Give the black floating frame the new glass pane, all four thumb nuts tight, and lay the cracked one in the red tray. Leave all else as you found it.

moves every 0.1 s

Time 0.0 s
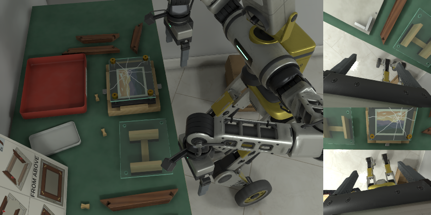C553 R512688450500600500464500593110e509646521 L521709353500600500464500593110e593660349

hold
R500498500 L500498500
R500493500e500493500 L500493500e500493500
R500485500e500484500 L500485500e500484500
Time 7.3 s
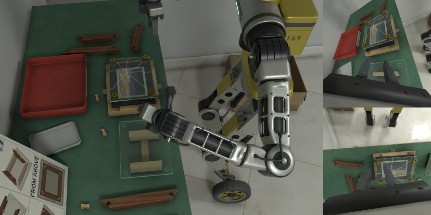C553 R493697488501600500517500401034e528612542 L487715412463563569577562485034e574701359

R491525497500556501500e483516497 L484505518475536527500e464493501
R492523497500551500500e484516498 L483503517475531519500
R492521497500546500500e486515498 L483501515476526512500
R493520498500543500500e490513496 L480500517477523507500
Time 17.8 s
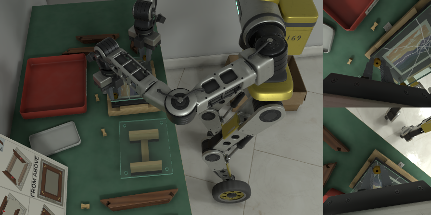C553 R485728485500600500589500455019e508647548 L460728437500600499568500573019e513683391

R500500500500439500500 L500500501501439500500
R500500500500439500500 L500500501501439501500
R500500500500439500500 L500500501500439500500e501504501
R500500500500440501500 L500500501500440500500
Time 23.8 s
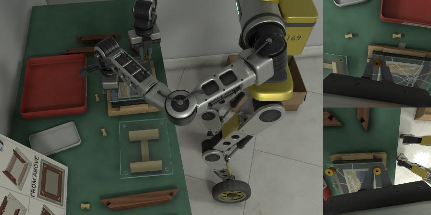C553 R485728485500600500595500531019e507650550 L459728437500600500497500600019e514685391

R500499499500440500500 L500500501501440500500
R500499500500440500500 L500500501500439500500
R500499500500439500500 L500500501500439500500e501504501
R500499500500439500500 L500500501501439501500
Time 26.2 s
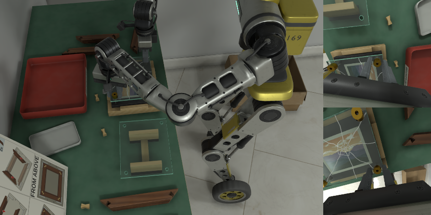C553 R485728485500600500495500600028e507653551 L460728437500600500403500523028e514689393

R499500500500560500500 L500500500500560500500
R499500500499560500500e501492497 L500500500500560500500
R500500500499561500500 L500500500500561500500
R501500500500561500500 L500500500500561500500
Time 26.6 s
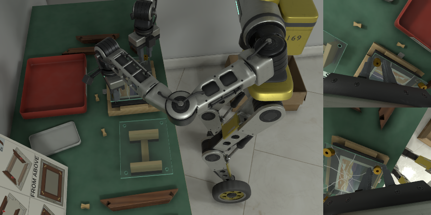C553 R485728485499600500581500558028e507650550 L459728437500600500467500594028e514685391

R500500500500561500500 L500500500499560500500
R500500500500561500500 L500500500499560500500
R500500500500560500500e502490496 L500500500500561500500e499492498
R500500500500560500500 L500500500500561500500
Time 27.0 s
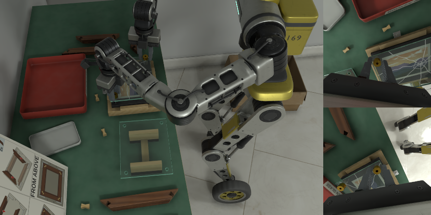C553 R485728485500600501596500474028e508647549 L459728437500600500552500585028e514683391

R500499500500561500500 L500500500500561500500
R500500500500561500500 L501500500499561500500
R500500500500561500500e503489494 L500499500500560500500
R500500500500560500500 L500500500500560500500
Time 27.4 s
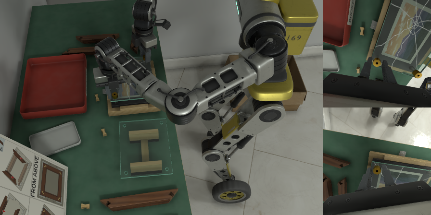C553 R485728485500600501550500413028e508644546 L460728437500600500597500524028e513681390

R500499500500560500500 L500500500500561500500e499493499
R500500500500561500500 L500500500500561500500
R500500500500561500500 L500500500500560500500
R500500500500560500500 L500500500500560500500
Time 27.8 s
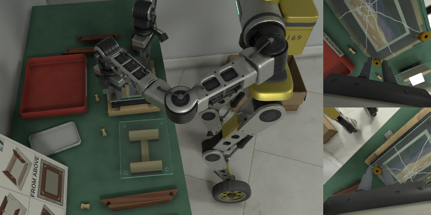C553 R485728485501600500464500407028e510639544 L460728437500600500580500440028e513679390

R500500500500556500472 L500500500500557501472
R500500500500536500500 L500500500500536501500
R500500499500514500500 L500500500500514500500
hold
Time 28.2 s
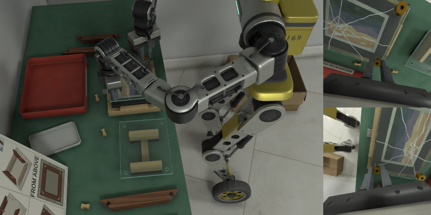C553 R485728485500600500414500448019e511636542 L460728437500600500526500403019e513678389

R500500499500495500500 L500500500500496500500
R500500499500475500500 L500500500500475500500
R500500499500453500500e498507506 L500500500500453500500e499500501
R500500499500441500500 L500500500500441500500
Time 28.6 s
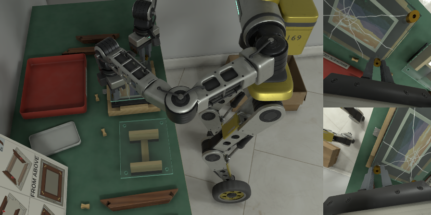C553 R485728485500600500436500423019e510638543 L460728437500600500557500418019e513679389

R500500499500438500500 L500500500500439500500
R500500500500438500500 L500500500500439500500
R500500500500438500500 L500500500500440500500
R500500500500438500500 L500500500500440500500e500502501
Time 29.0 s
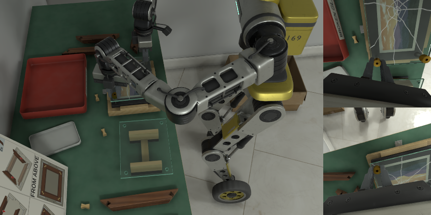C553 R485728485500600500521500402019e509643546 L459728437500600500600500493019e513681390

R500500500500439500500 L500500500500439500500
R500500500500440500500e498508503 L500500500501439500500
R500500500500440500500 L500500500501439500500
R500500500500439500500 L500500500500439500500
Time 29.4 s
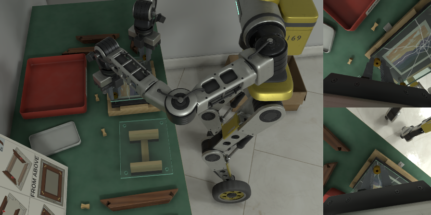C553 R485728485500600501584500445019e508647548 L459728437500600500576500565019e513682391

R500500500500439500500 L500500500500439500500e500502501
R500500500500439500500 L500500500501440500500
R500500500500439500500 L500500500500440500500
R500500500500440500500e499506502 L500500500500439500500
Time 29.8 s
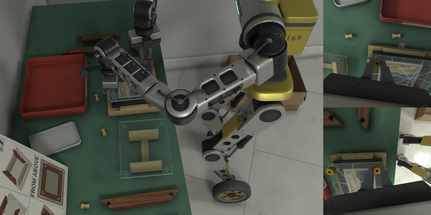C553 R485728485500600500591500542019e507651550 L459728437500600500486500599019e514684391

R500500500500440500500 L500500500501439500500
R500500500500439500500 L500500500500439500500
R500500500500439500500 L500500500500439500500
R500500500500439500500e500503501 L500500500500439500500e501505502
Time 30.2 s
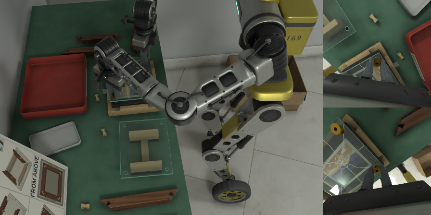C553 R485728485500600500536500593019e507654551 L459728437500600500420500560019e514688393

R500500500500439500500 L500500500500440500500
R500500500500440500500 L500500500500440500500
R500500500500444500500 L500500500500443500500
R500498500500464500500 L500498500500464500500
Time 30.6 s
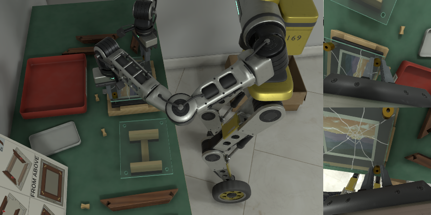C553 R485728485500600500451500587019e507656552 L459728437500600500403500476019e514690394

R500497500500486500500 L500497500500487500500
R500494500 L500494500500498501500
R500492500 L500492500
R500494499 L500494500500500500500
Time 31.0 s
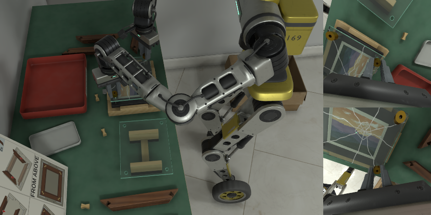C553 R485726485500600499433501574019e507655553 L459726437500600500410500456019e514690394

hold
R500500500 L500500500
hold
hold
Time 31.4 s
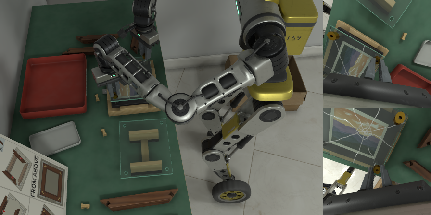C553 R485725485500600499433501574019e507655552 L459725437500600500410500456000e514690394

hold
hold
hold
L500500500500504500534
L500500500500525500500
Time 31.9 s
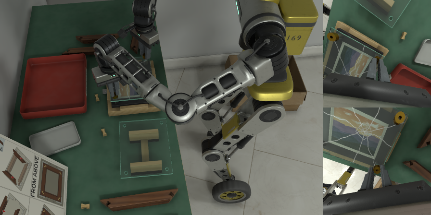C553 R485725485500600499433501574019e507655552 L459725437500600500408500462022e514690394

L500500500500547500500e499487493
L500500500499558500500
L500499500500560500500e498486495
L500500500500561500500
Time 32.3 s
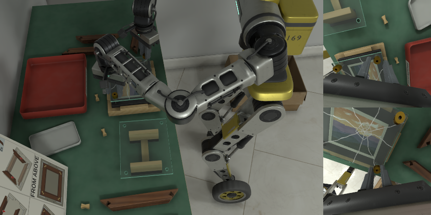C553 R485725485500600499433501574019e507655552 L459725437500600500410500543034e513685392

L500499499500561500500
L500500500500561500500
L500499501500560500500
L500499500500560500500
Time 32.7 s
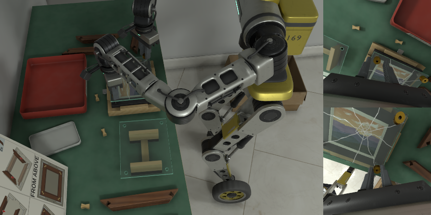C553 R485725485500600499433501574019e507655552 L459725437500600500466500594034e513683391

L500500500500561500500
L500500500500561500500e499492498
L500500500499560500500
L500499500499560500500
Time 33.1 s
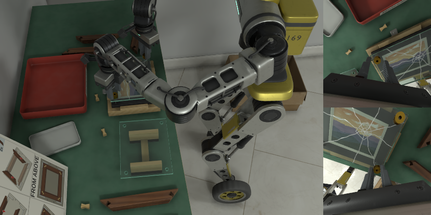C553 R485725485500600499433501574019e507655552 L459725437500600500561500579034e513680390

L500500500500561500500
L500500500500561500500
L500500499500560500500
L500500500500560500500e500493498
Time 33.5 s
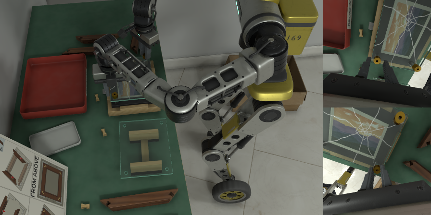C553 R485725485500600499433501574019e507655552 L459725437500600500600500502034e513679390

L500500500500561500500
L500499500500561500500
L500499500500556500500
L500500500500536500500
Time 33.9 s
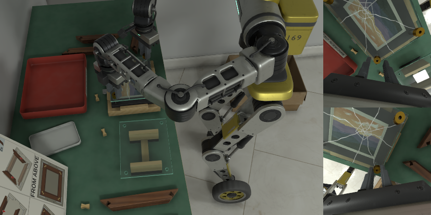C553 R485725485500600499433501574019e507655552 L459724437500600500569500428034e513677389

hold
L500500500500502500500
hold
L500501500
L500503500
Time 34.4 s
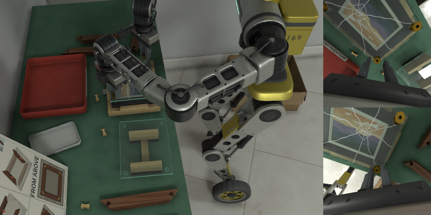C553 R485725485500600499433501574019e507655552 L459725437500600500566500425034e513677389

L500506500
L500508501
L500508501500500500466
hold
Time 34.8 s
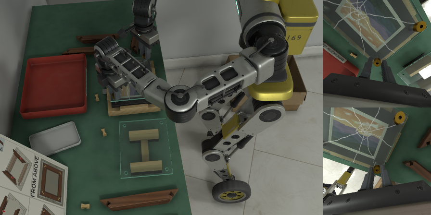C553 R485725485500600499433501574019e507655552 L459728437500600500566500425020e513678390

hold
L500501500
L500501500500496500500
L500501500500475500500
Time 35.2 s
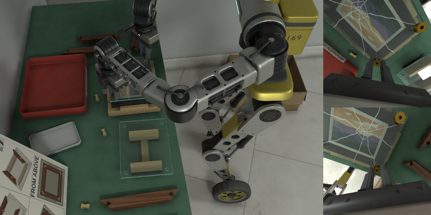C553 R485725485500600499433501574019e507655552 L459728437500600500570500429019e513678390

L500501500500453500500e500501500
L500501500500442500500
L500501499500439500500
L500501500500438500500
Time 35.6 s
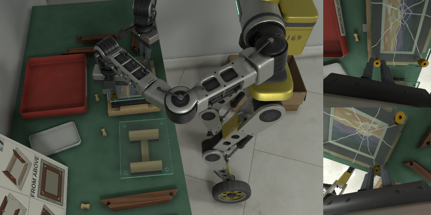C553 R485725485500600499433501574019e507655552 L459728437500600500600500504020e513679390

L500500500500438500500
L500500500500438500500e500503501
L500500500500439500500
L500500500500438500500
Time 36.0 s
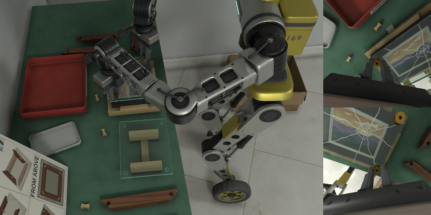C553 R485725485500600499433501574019e507655552 L459728437500600500560500580020e513681390

L500500500500438500500
L500500500500439500500e501502500
L500500500501438500500
L500500500501438500500
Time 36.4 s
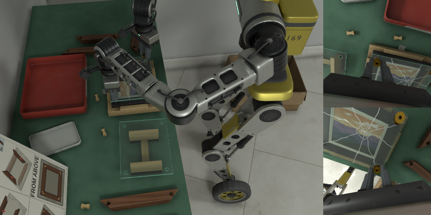C553 R485725485500600499433501574019e507655552 L459728437500600500475500597020e513683391

L500500500500438500500
L500500500500439500500
L500500501500438500500
L500500501500438500500e501505502
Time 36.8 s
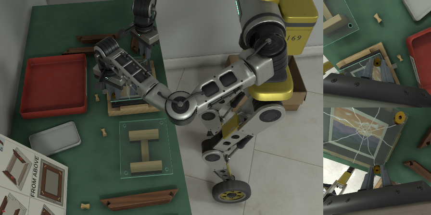C553 R485725485500600499433501574019e507655552 L460728437501600500409501542020e514686392

L500500500500439501500
L499500500500438501500
L500500500500442500500
L500498500500463500500
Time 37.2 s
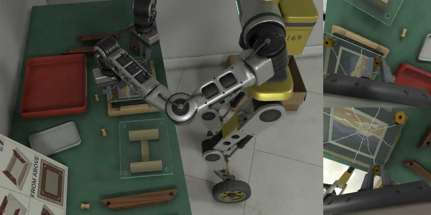C553 R485725485500600499433501574019e507655552 L460728437500600500408500461020e514689394

L500497500500486500500
L500493500
L500490500
hold
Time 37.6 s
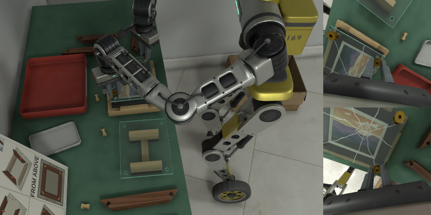C553 R485725485500600499433501574019e507655552 L460725437500600500410500456019e514689394

L500498500
L500500500500500500500
L500500500
R500499500 L500499500
R500494500 L500493499
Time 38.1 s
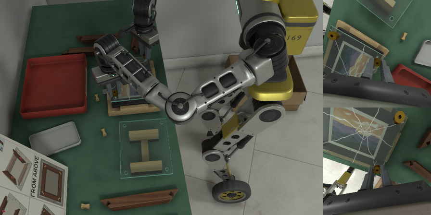C553 R485725485500600499433501574019e507655552 L460725437500600500410500456019e514689394

R500488501 L500487497
R500485503500502500500 L501485493500503500500e500491494
R499486505500505500500 L502488490500509500500e502490490
R497491508500515500500 L502494486500523500500e503484485
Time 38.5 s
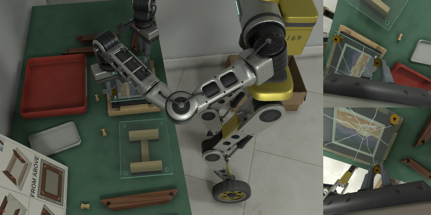C553 R485720486500600499435501576019e508652554 L460719435500600500408500462019e514685392

R496497511500527500500 L503501484500537499500e506487483
R495503513500538500500 L502504484500548499500
R494505514500545500500 L501506486500553500500
R493507514500549500500 L500506488500556500500
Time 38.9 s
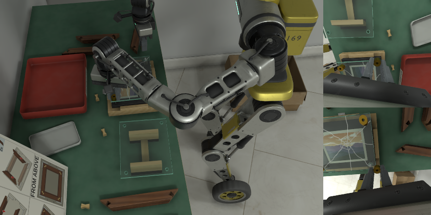C553 R483720491500600500482500598019e509651558 L460721428500600500403500525019e516682386

R493508513500550500500e502497505 L499507490500557500500
R493509513500551500500e502497505 L497507492500556500500
R493509512500551500500e502499505 L496508493500556500500
R494511511500550500500e501502504 L496508493500557500500
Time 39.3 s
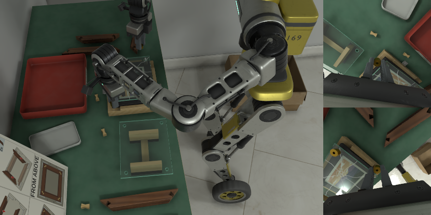C553 R481723496500600500545500589019e510650560 L460723425500600500444500583019e517681383

R494512509500550500500e501501503 L496509493500557500500
R494513508500550500500e500501501 L497509494500556500500
R494514508500550500500e500502501 L499511494499556500500
R495517507500548500500e499504500 L502512493499556501500
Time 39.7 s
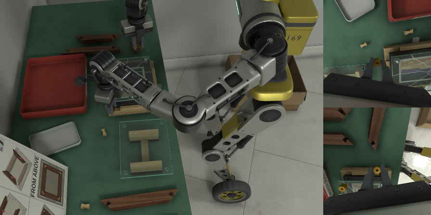C553 R478729501500600500596500527019e510651561 L458728422500600500534500594019e518681382

R496520505500544500500e498506498 L506516494500553500500
R497523502500533500500 L510522496500543500500
R498527500500521500500 L513528499500531500500
R500526498500510500500 L515529502500517500500
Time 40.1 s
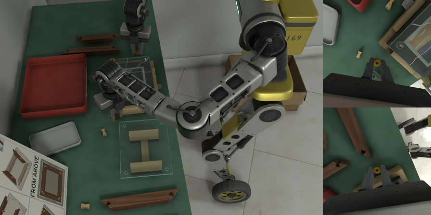C553 R476739502500600500597500478019e509655559 L462737420500600500583500556019e521683379

R500522497 L516527504500507500500
R500514497 L514519504
R501507498 L510510503
hold
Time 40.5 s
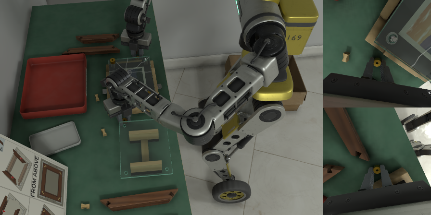C553 R476745501500600501597500475019e508659558 L467745421499600500586501550019e524687377

R501503499499500500515 L501502500500500499515
hold
R500502500500500500500
hold
